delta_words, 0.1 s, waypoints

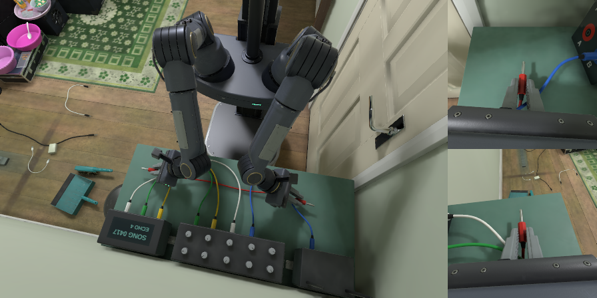R -267 817 278, -73 67 17, 22 0 98, 13. L 211 819 173, 71 66 -24, -33 0 -95, 13. Base. Camera 859, -3 92 40, 100 4 0

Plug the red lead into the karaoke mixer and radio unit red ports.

R right 4 up 32 away 5 ccw 1 close 13 L right 2 up 29 away 6 cw 1 close 13 B500500500
